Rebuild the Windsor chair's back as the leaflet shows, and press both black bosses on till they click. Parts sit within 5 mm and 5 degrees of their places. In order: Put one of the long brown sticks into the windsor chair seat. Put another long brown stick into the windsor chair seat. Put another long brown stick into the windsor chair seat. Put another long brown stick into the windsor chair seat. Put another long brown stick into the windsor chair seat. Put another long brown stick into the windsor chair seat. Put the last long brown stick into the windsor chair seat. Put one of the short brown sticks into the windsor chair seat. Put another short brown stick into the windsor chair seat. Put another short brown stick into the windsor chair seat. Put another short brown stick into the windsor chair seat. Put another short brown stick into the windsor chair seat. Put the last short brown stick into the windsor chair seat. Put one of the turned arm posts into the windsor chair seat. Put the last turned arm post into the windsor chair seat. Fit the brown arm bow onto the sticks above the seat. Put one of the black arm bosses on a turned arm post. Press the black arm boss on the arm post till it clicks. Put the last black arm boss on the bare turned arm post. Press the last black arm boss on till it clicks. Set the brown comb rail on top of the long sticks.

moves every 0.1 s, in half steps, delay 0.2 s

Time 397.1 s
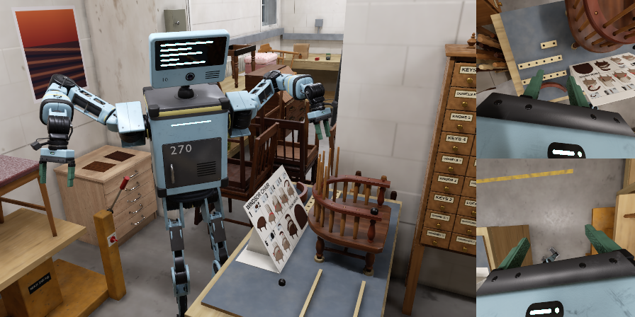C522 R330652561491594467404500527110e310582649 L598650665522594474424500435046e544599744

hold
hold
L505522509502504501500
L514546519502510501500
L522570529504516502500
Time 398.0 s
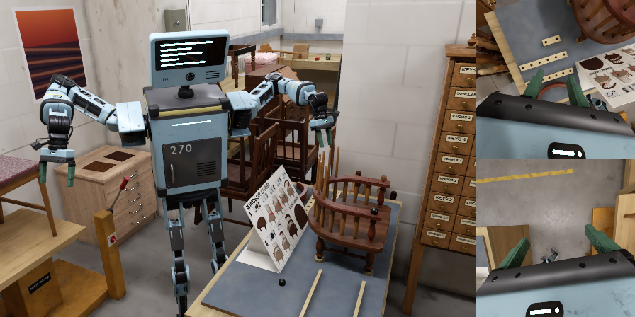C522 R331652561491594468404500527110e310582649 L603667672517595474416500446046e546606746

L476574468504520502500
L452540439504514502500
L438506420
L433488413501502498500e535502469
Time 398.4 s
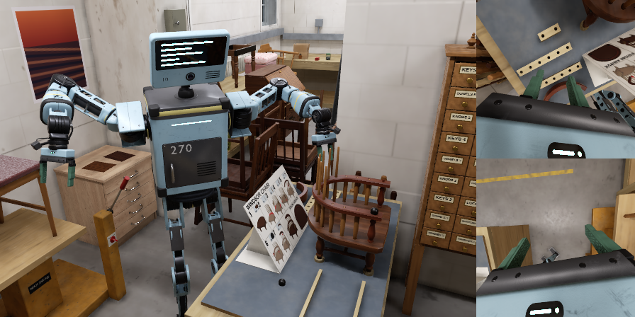C522 R331652561491594467404500527110e310582649 L601685670511596475408499460046e552609742

L434484416
L435482416500502500500
L436484414
L437484413
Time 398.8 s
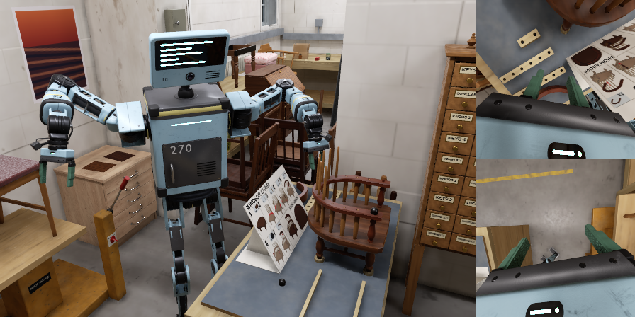C522 R330652561491594467404500527110e310582649 L587683651511596475408501462046e561610734

L436484414
L435482416
L434482414500502500500
L436484414
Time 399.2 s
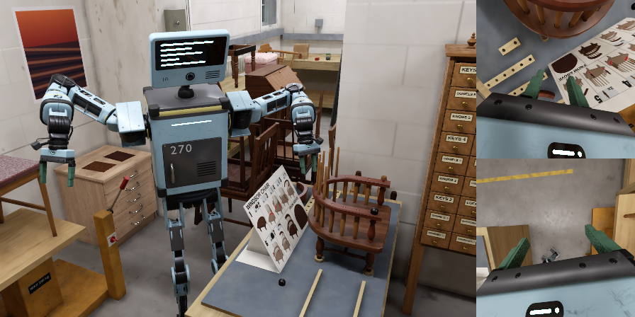C522 R331652561491594468404500527110e310582649 L573680632510596475407500462046e573615718

L437484413
L438486411
L438490411500502500500
L440498410500504500500e509542371
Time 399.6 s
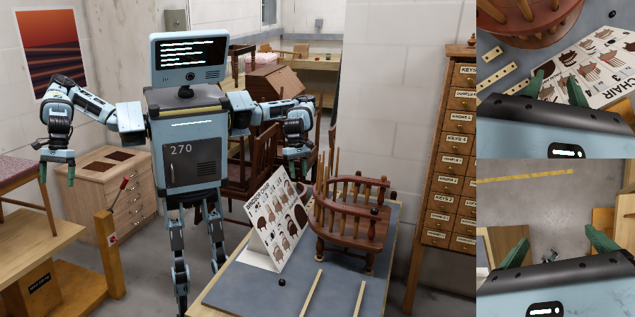C522 R331652561491594468404500527110e310582649 L561677615510596476407500463046e581624701

L446508406500504500500e496534375
L453520406500506500500
L457530406500506500500
L467544408502508501500
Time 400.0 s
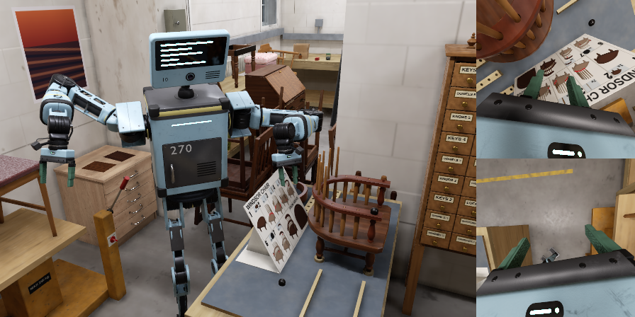C522 R331652561491594468404500527110e310582649 L548677594509597476406500465046e583633672

L474552408502508501500
L481562412500510500500
L489570417500510500500
L495576420502510501500
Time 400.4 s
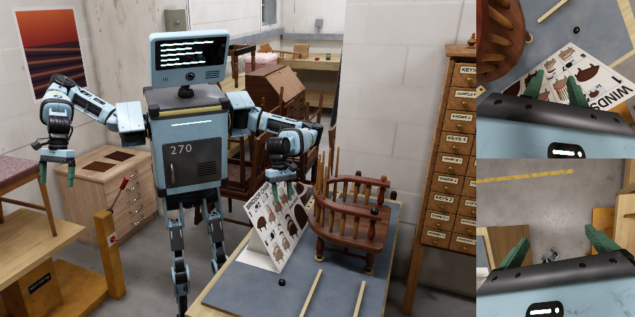C522 R331652561491594468404500527110e310582649 L541686574507597477405500470046e578641650

L498578423502510501500
L498578423500510500500
L499578421500512500500
L500578422500512500500
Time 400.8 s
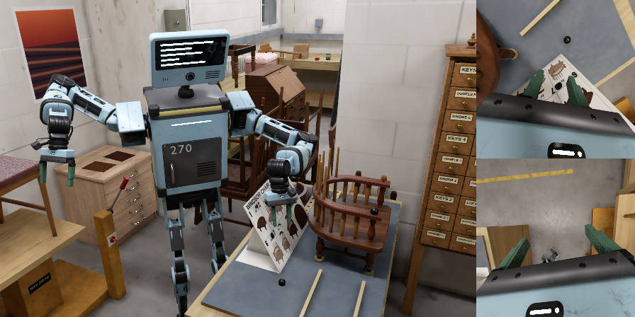C522 R331652561491594467404500527110e310582649 L539704554505598479402500478046e566650633

L500578424502510501500
L501576431502510501500
L500572437500508500500
L503566458498506499500
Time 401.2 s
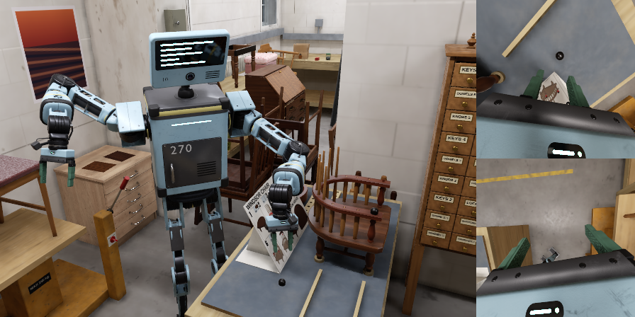C522 R331652561491594467404500527110e310582649 L538721537502598481401500486046e552656620

L503558482
L506540496
hold
hold
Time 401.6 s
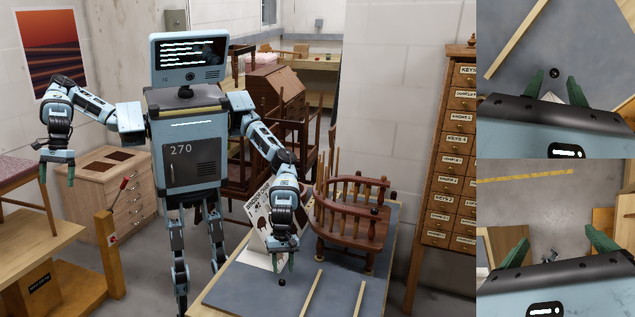C522 R330652561491594468404500527110e310582649 L538733530502598481401500490046e543659615

hold
L502502501
hold
hold
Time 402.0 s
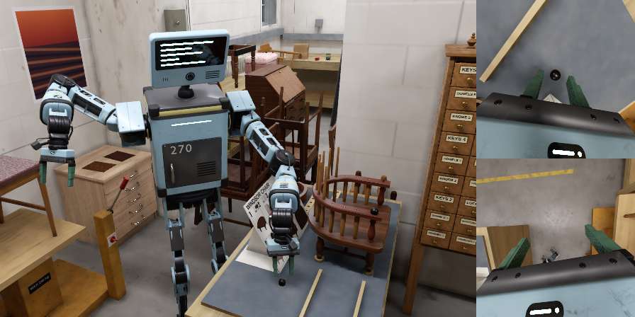C522 R331652561491594467404500527110e310582649 L538735530502598480401500490046e542660615

hold
Le506490496
Le508480492
L499500502e506476492
Le504476491
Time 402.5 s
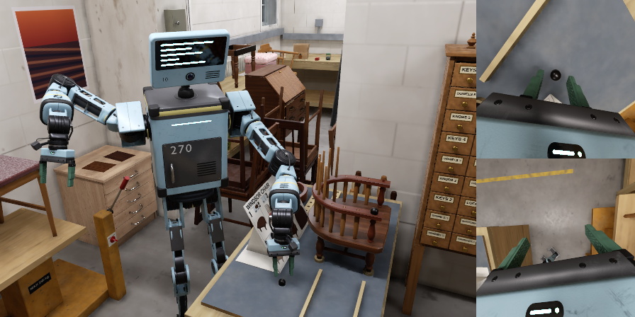C522 R331652561491594468404500527110e310582649 L538735530502598480401500490046e543658614

Le504476491
Le502478490
L500500500e500478489
L500500500502500501500e498478490
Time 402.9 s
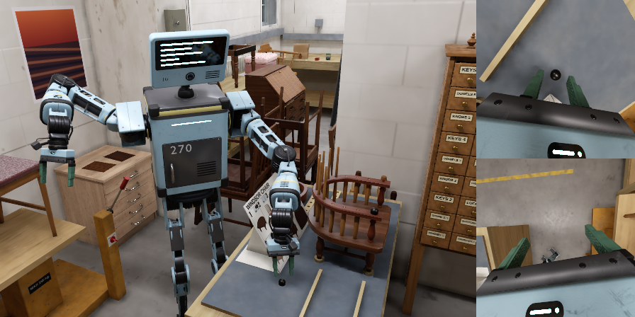C522 R331652561491594468404500527110e310582649 L538735530502598480401500490046e544653612

L501502503e499486493
hold
hold
hold
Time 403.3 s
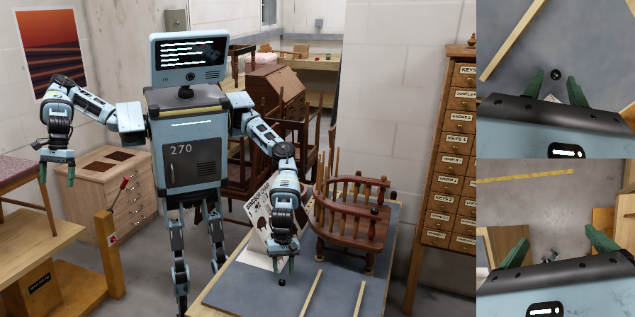C522 R331652561491594468404500527110e310582649 L538735530502598480401500489046e544650611

L500500500
hold
L497514503
L493534506498500499500
L493546506
L497544503
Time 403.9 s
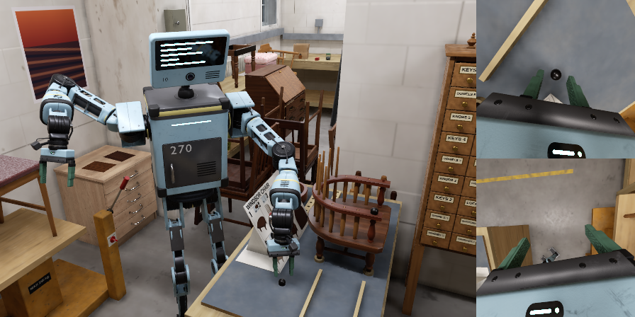C522 R331652561491594467404500527110e310582649 L538736530502598480401500489046e544650611

L498530499
L500514500
hold
L499500502500500500460
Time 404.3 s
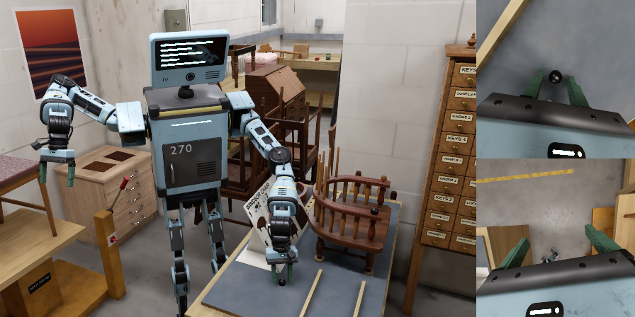C522 R331652561491594468404500527110e310582649 L537745531502598480401500490046e539656611

L499500502500500500460
L500500500500500500460
L501500498500500500473
hold
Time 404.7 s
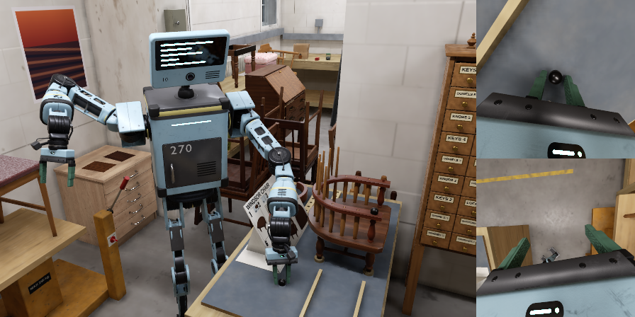C522 R331652561491594467404500527110e310582649 L537745531502598480401500490028e540655611

hold
L500474500
L502446501
L509420499500496500500
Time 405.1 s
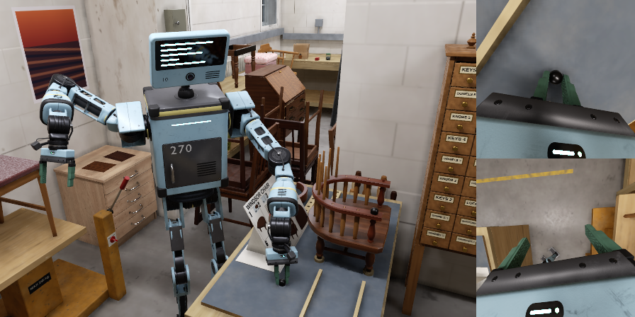C522 R331652561491594468404500527110e310582649 L537745531502598480401500490025e541654611

L512408498502492501500
L518396494502488501500
L520394493500488500500
L523392492500486500500
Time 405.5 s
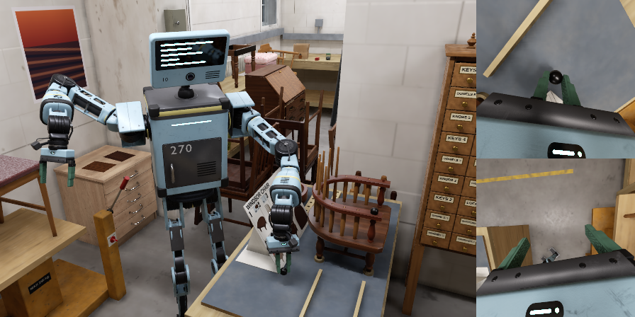C522 R331652561491594467404500527110e310582649 L539729531503598479401500486025e548646612

L520390493502486501500
L520392493502488501500
L524394495501488498500
L531394498501486498500
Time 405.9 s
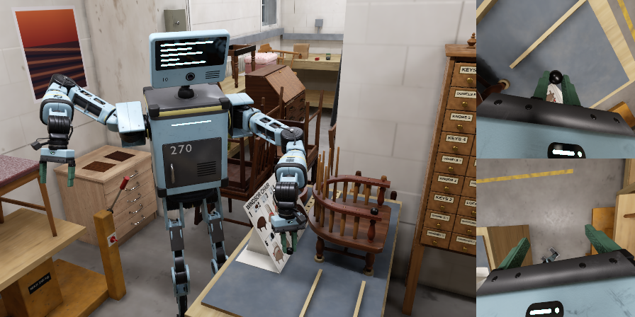C522 R331652561491594467404500527110e310582649 L543705529504598480403500476025e553633614

L541398500500484500500
L556408506500484500500
L570420514500484500500e515456517
L586436523500482500500
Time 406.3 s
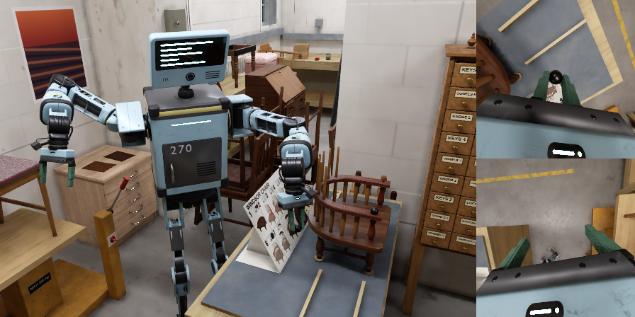C522 R330652561491594467404500527110e310582649 L552680528507598481406500465025e556620616

L592450528500484500500
L589472531502486501500
L582484528500488500500
L577492528501488498500
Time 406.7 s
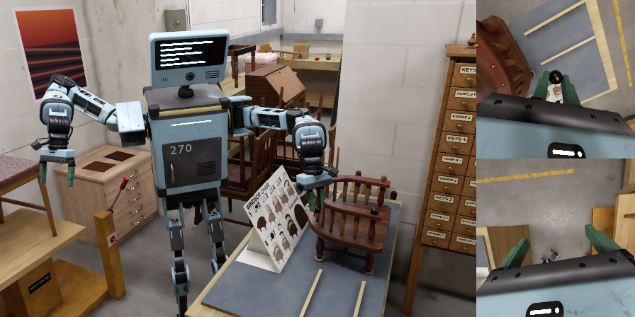C522 R331652561491594467404500527110e310582649 L568668533509598482411500455025e559615620

L578494531501490498500
L585496540500488500500
L593496548500486500500
L596496556500486500500
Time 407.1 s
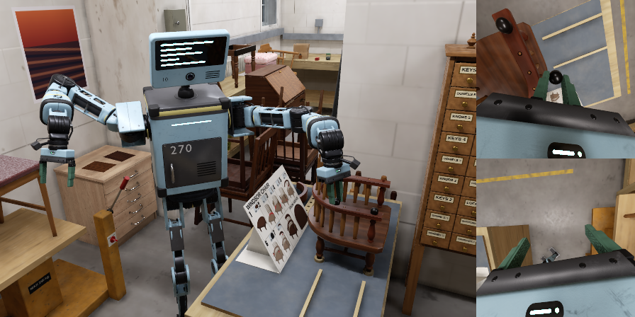C522 R330652561491594468404500527110e310582649 L588665541511598483416500446025e565615626

L593498563500486500500
L589498568500486500500
L584496573501484498500
L578496577501484498500
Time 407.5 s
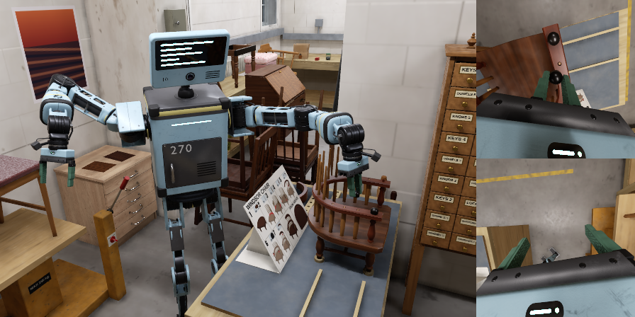C522 R331652561491594467404500527110e310582649 L608664555512598485422500437025e571615635

L576498582500486500500
L573498583500486500500
L570496586500484500500
L568496585500484500500
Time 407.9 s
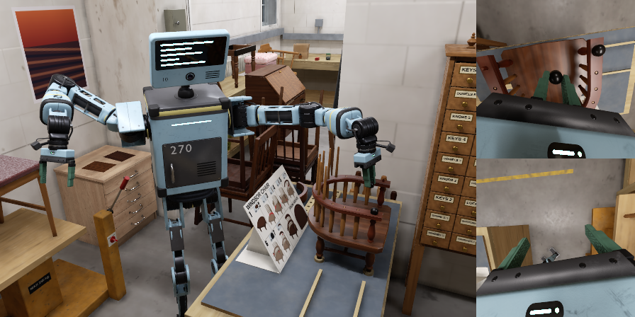C522 R331652561491594467404500527110e310582649 L623664570514598486429500430025e576616643

L570498586500486500500
L567500583500486500500
L561504576500486500500
L538520549
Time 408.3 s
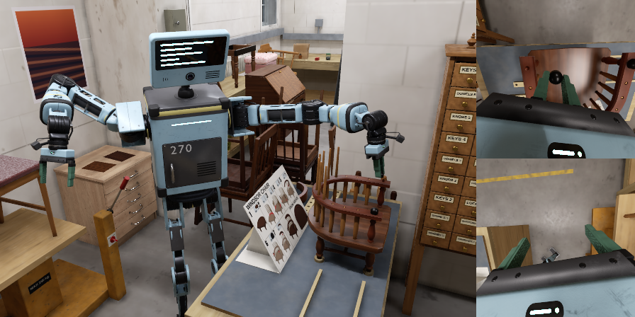C522 R331652561491594467404500527110e310582649 L640663591516598488438500421025e581617656

L517536522501496498500
L503526503
hold
L500500500
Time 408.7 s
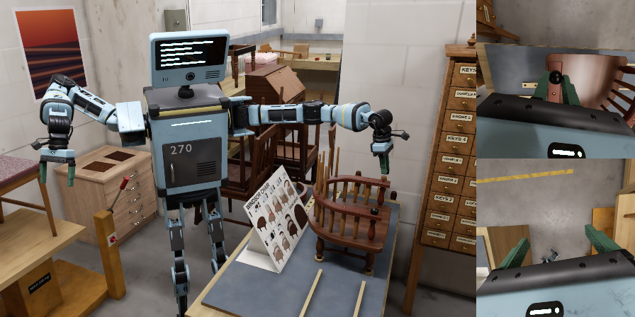C522 R331652561491594467404500527110e310582649 L647667601517598489443501418025e582619660

hold
L500500500
hold
hold
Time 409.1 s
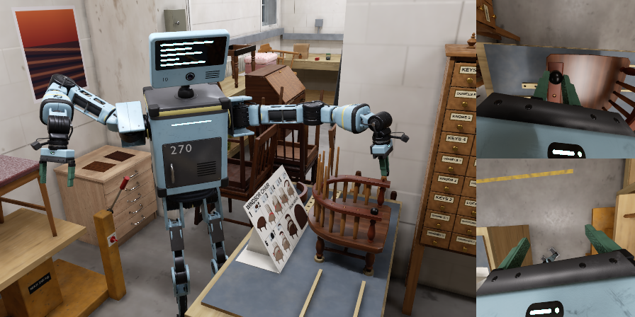C522 R331652561491594467404500527110e310582649 L647668601517598489443501418025e582619660

L500502500
L497506501
L497508501
L497510501
L496510500499500502500
